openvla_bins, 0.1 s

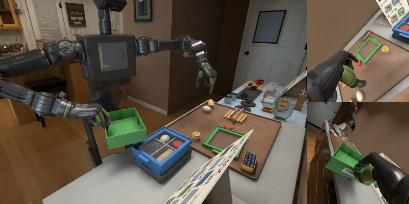R -195 94 671, 46 77 45, 86 -50 -3, 0, tips 15 40 124, 24 52 126, 7 54 125, -10 42 56, -22 41 51. L 273 -72 901, -5 89 46, -59 -40 71, 45, tips 15 -6 125, 15 -88 126, 7 -44 74, -9 -40 66, -21 -39 59. Base. Camera 512, 0 -92 -40

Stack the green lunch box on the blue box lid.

136 126 124 128 138 132 0 128 128 128 128 128 128 128 128 128 128 128 128 128 128 128 128 128 128 128 128 128 121 128 128 128 128 128 128 128 128 128 128 128 128 128 128 128 128 128 128
